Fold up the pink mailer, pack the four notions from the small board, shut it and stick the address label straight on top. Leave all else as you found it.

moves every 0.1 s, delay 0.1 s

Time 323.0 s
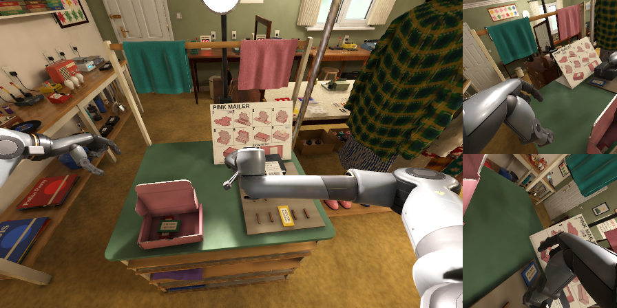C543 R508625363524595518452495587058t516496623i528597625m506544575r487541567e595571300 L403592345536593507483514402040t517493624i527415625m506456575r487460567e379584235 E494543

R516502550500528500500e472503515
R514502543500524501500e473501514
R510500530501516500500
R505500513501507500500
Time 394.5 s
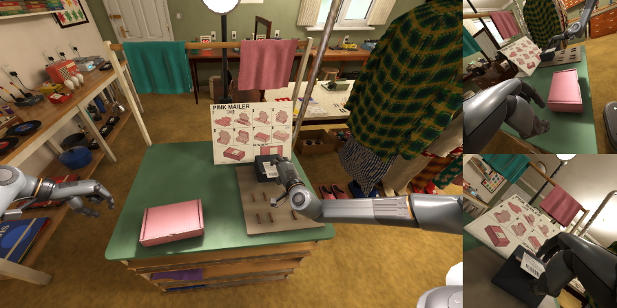C543 R548637372493577564492436576047t517515624i526579625m506579625r485579621e613564283 L397622321524596488429509430014t517475624i525433625m506456575r487460567e381589226 E494543

R501499498t500504500i499494500m500495500r500495500
R501499498t500504500i499494500m500495500r500495500
R500499498t500504500i499494500m500495500r500495500
Rt500504500i499493500m500495500r500495500
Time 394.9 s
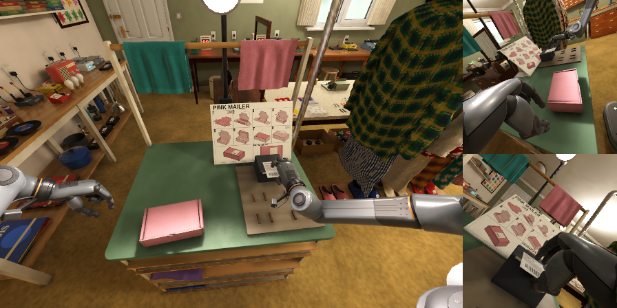C543 R548637371493577564492436576037t517519624i526572625m506573625r485573621e614564282 L397622321524596488429509430014t517475624i525433625m506456575r487460567e381589226 E494543

R500499498t500504500i499493500m500495500r500495500
R500499498t500505500i499493500m500495500r500495500
R500499498t500505500i499493500m500495500r500495500
R500500498t500505500i499493500m500495500r500495500
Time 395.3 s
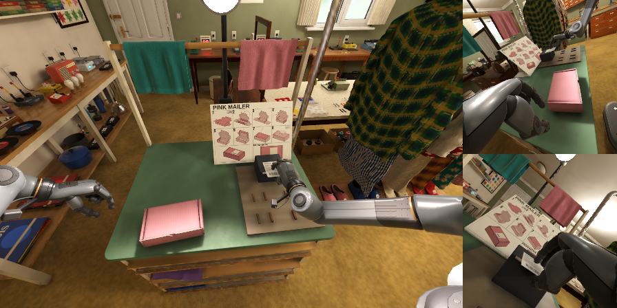C543 R548637370493577564492436576024t517524624i525563625m506567625r486567621e614564282 L397622321524596488429509430014t517475624i525433625m506456575r487460567e381589226 E494543

R501500498t500505500i499493499m500495500r500495500
R501500498t500505500i499493499m500495500r500495500
R500501498t500506500i499494500m500495500r500495500
R500501498t500506500m500494500r500495500e499496503
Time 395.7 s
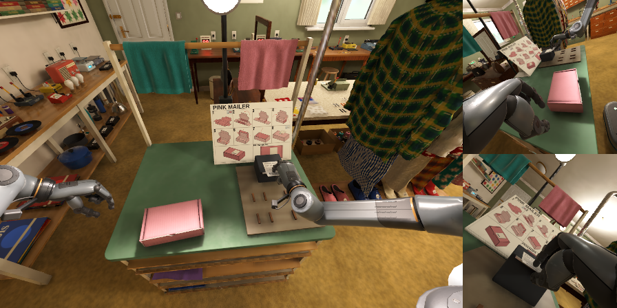C543 R548637369493577564492436576011t517530624i524555625m506560625r486561621e614564281 L397622321524596488429509430014t517475624i525433625m506456575r487460567e381589226 E494543

R500501498t500506500i500498500m500494500r500495500e499496503
Rt500506500m500494500r500494500e500500500
R500501499t500507500
Rt501506498i499494498m500499499r501493500
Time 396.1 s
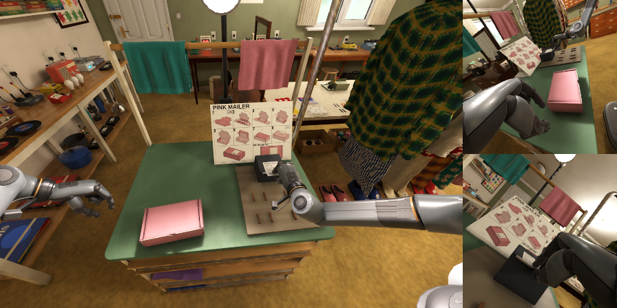C543 R548637369493576564492436576003t517534624i524553626m506554625r487555621e614563282 L397622321524596488429509430014t517475624i525433625m506456575r487460567e381589226 E494543

Rt501511496i499490497m500497498
Rt502516493i499487495m500495496r500497499
Rt502517494i499487495m500495497r500496498
Rt502515495
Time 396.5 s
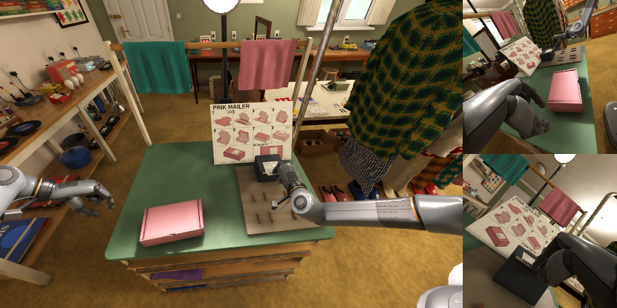C543 R548636369493576564492435576000t517537623i524552625m506553625r487550622e614563282 L397622321524596488429509430014t517475624i525433625m506456575r487460567e381589226 E494543

Rt502514495
hold
R500502500498500500500i499487495
R500497504495500500500
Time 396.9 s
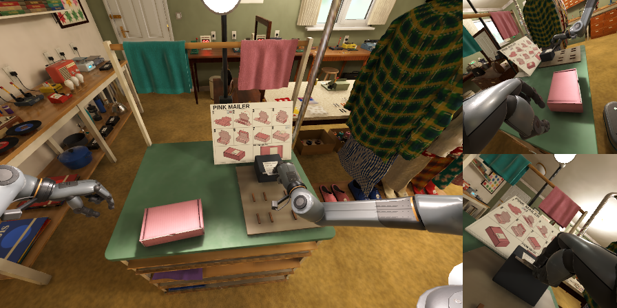C543 R548636369493576564492435576000t517538623i524552625m506553624r487550621e614563282 L397622321524596488429509430014t517475624i525433625m506456575r487460567e381589226 E494543

R499491509492500500500
R499487513491500499500
R499485514491500499500
R499484515491500499500
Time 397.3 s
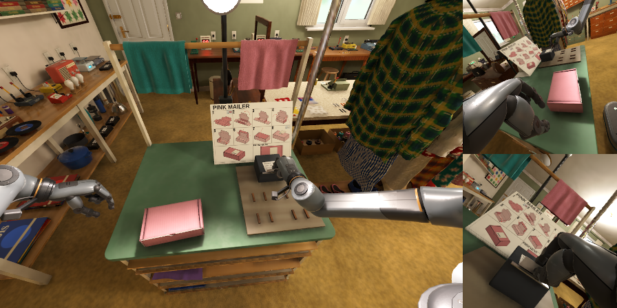C543 R548633372494583555491444583000t517539623i524550625m506551623r487547620e614559282 L397622321524596488429509430014t517475624i525433625m506456575r487460567e381589226 E494543

R499483517491500499500
R498483516490500499500
R498481516490500498500
R498481515489500498500t502511497i499491497m500497499
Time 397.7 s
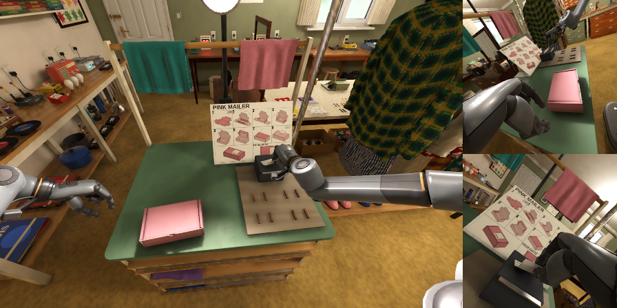C543 R547626379495590543491457590000t516539623i524549625m506553624r487547620e614553284 L397622321524596488429509430014t517475624i525433625m506456575r487460567e381589225 E494543

R498481515489500499500t502512496i499491496m500496498e491477511
R495480514490500499500
R493478512492500499500t503513495
R489476505495500499500
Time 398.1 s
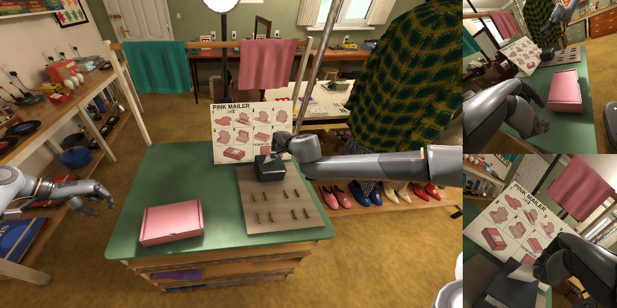C543 R546617385496596529490471595000t516538623i524548624m506553624r487547620e610543289 L397622321524596488429509430014t517475624i525433625m506456575r487460567e381588226 E494543

R486476500t503512496i500495498
R490484498t503509497i500497499m500497499
hold
hold
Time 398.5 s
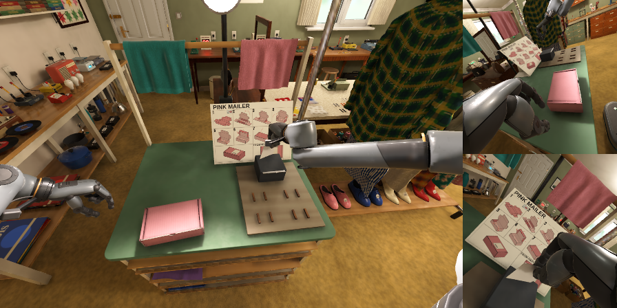C543 R541609385497597526489474596000t516538623i524548624m506553624r487547620e608538291 L397622321524596488429509430014t517475624i525433625m506456575r487460567e381588226 E494543

Ri500495498
hold
hold
R491491491
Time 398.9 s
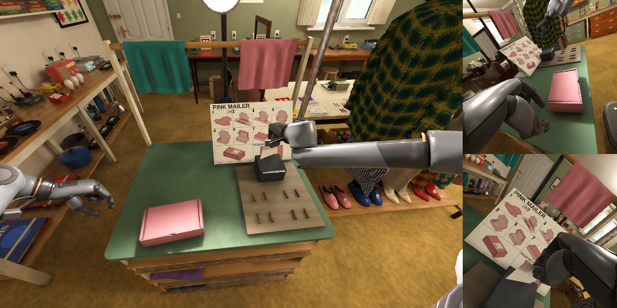C543 R542609385497597526490474596000t516538623i524548624m506553624r487547620e608538291 L397622321524596488429509430014t517475624i525433625m506456575r487460567e381588226 E494543

R482484482501501501500
R471489473503502501500t502510497
R463498468505503502500e493505509
R459503466506503502500t503512496m500496498e489509514
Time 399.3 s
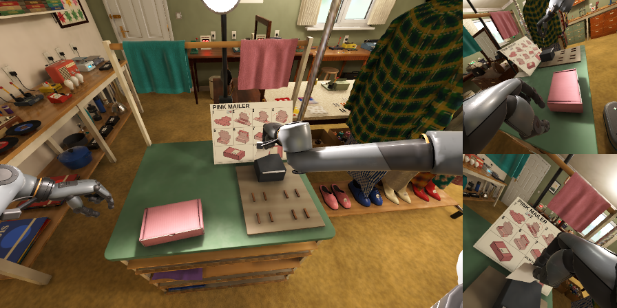C543 R532605377496596529492471595000t516538623i524548624m506553624r487547620e608537291 L397622321524596488429509430014t517475624i525433625m506456575r487460567e381588226 E494543

R459504466506503502500t503514496i500494498e486512517 L503502502499501500500
R459504465505503502500t503514495m500495497e481515520 L519508509497506501500
R459503466505503502500e478517522 L535513517496512502500
R460504466506503503500i499492497e473517524 L544517522495515502500
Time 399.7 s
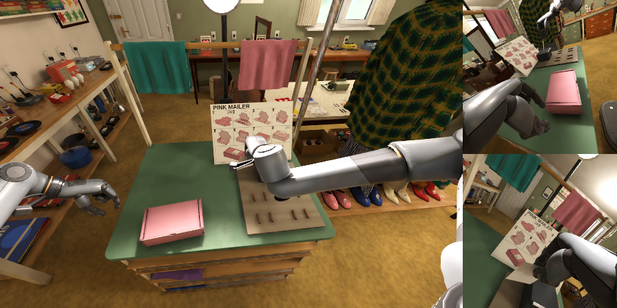C543 R514606362495593537498462593000t516539623i524549624m506553624r487547620e603543298 L403624324522596484424506435014t517475624i525433625m506456575r487460567e381589229 E494543

R460505467506503502500e466519525 L546518523494516502500e506501524
R459506468505503502500e460522525 L546517522495516502500e515507546
R458509468505503502500e453525523 L543517521495515503500
R457510472506503502500 L532511515496511502500
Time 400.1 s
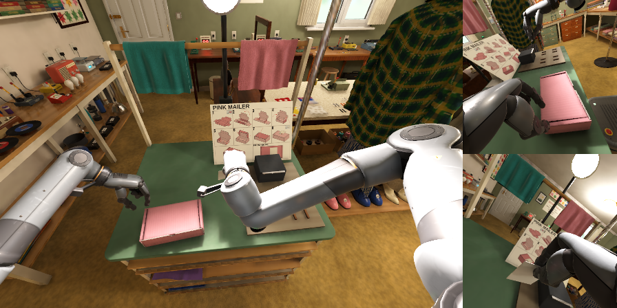C543 R496609348494589546503454589000t516539623i524549624m506553624r487547620e588551308 L422632333514595471411499454014t517475624i525433625m506456575r487460567e385591247 E494543

R456512474506503502500 L518507508498506501500
R455514475506503502500e443530508 L507503503
R455516476506504502500e442527503 L502500500
R455517476506503503500e443525497
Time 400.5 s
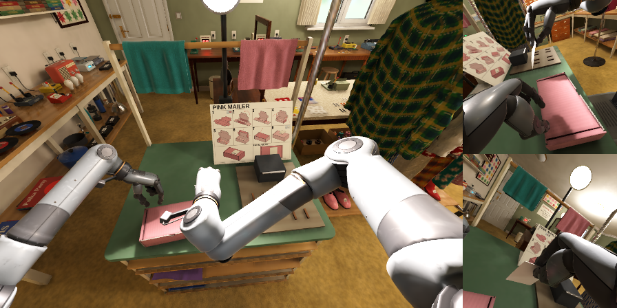C543 R477614337494584554509446584000t516539623i524549624m506553624r487547620e565564314 L428635336510594467408496462014t517475624i525433625m506456575r487460567e390593257 E494543

R455518477505503503500e445525491
R455518478505503502500e446525485
R458516479505503502500e450522481
R473510485504501502500e469512487
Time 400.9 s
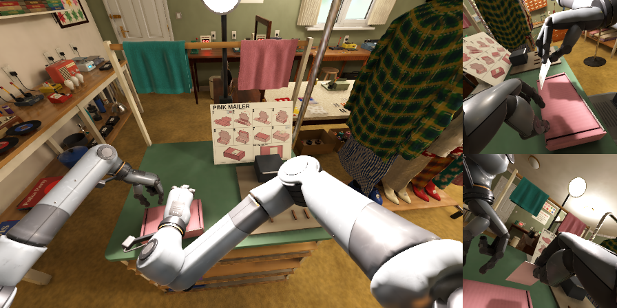C543 R457622328494579561515440579000t516539623i524549624m506553624r487547620e540575311 L429635336510594467408496461014t517475624i525433625m506456575r487460567e390593257 E494543

R490504494
R499501500
Rt503508498i500495498m500496498
hold
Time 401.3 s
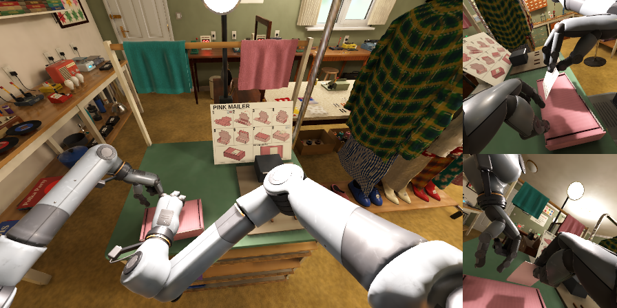C543 R452623326493577563516438577000t516539623i524549624m506553624r487547620e532578307 L429635336510594468408496461014t517475624i525433625m506456575r487460567e390593257 E494543

hold
hold
hold
R501508500502500501500
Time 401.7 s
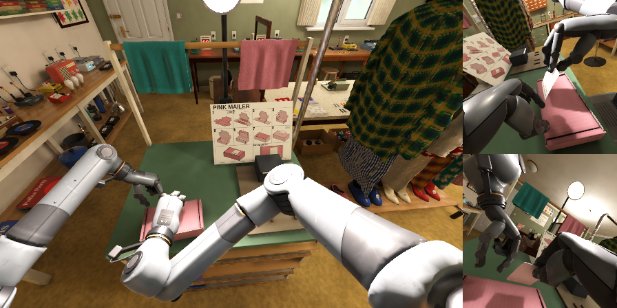C543 R453623326493577563516438577000t517538623i524548624m506552624r487547620e533578308 L429635336510594468408496461014t517475624i525433625m506456575r487460567e390593257 E494543

R501517500504499501500
R501520499504498501500
R501519497503499501500
R502517494
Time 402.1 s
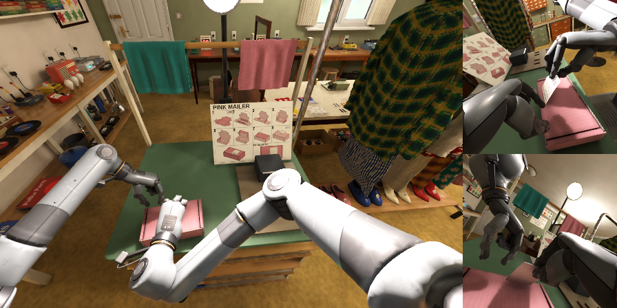C543 R453630326491574567516435574000t517538623i524548624m506552624r487547620e532581306 L429635336510594468408496461014t517475624i525433625m506456575r487460567e390593257 E494543

R502514493
R501509495
R501505497
hold
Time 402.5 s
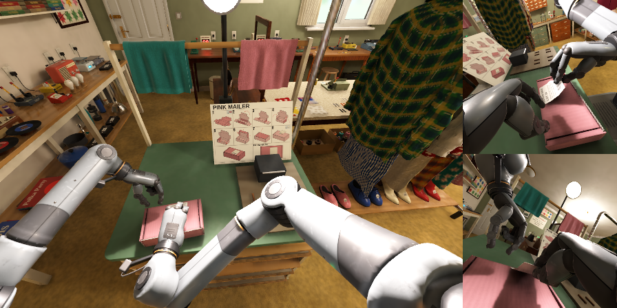C543 R453635324491573568516434573000t517538623i524548624m506552624r487547620e531584304 L429635336510594468408496461014t517475624i525433625m506456575r487460567e390593257 E494543

hold
hold
R501500498e498497501 L514504501
R501500496 L528508503
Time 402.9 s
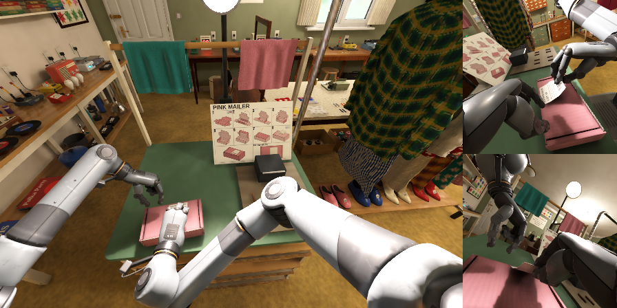C543 R454635323491573567516434574000t517538623i524548624m506552624r487547620e531585304 L429635336510594468408496461014t517475624i525433625m506456575r487460567e390593257 E494543

R501499496 L534510504
R501499496 L532509504
L524507502
R500500499 L515504501
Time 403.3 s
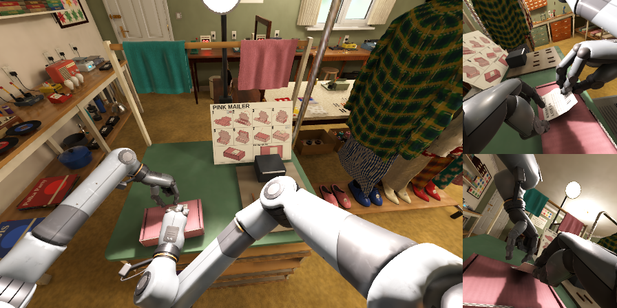C543 R454635321491573567516434574000t517538623i524548624m506552624r487547620e530584303 L443639337510594467408496461014t517475624i525433625m506456575r487460567e394597260 E494543

hold
L502500500
hold
hold
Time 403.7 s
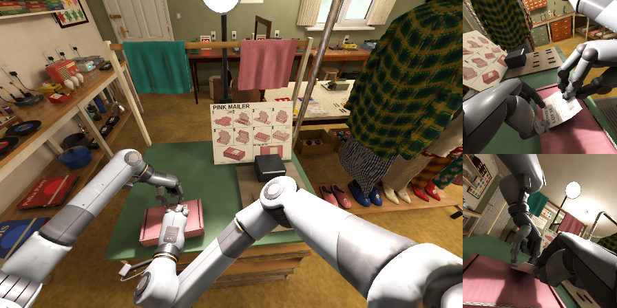C543 R454635321491573567516434574000t517538623i524548624m506552624r487547620e531584303 L445640338510594467408496461014t517475624i525433625m506456575r487460567e396598261 E494543

L507504498
L513508496
L510509496
Rt502510497i500497499 L503509498
